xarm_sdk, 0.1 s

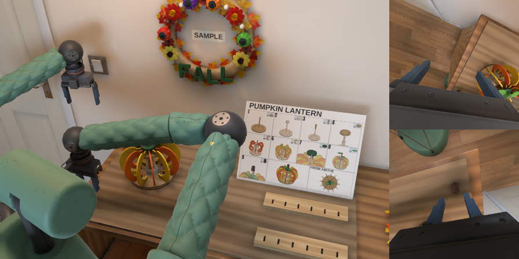R 415 340 94, 0 0 -100, -26 96 0, 46. L 639 574 265, 0 0 -100, 42 -91 0, 110. Camera -173 -580 1022, 66 49 -57, 57 -82 -5
right.set_servo_cartesian([415.2, 340.3, 94.5, -179.9, 0.3, -164.7])
right.set_gripper_position(354)
left.set_servo_cartesian([639.2, 574.2, 264.9, 179.8, -0.1, 25.1])
left.set_gripper_position(850)

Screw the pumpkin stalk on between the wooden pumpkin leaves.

right.set_servo_cartesian([406.3, 342.9, 86.3, -180.1, -0.2, -163.0])
left.set_servo_cartesian([639.3, 574.3, 264.7, 179.8, -0.1, 25.1])
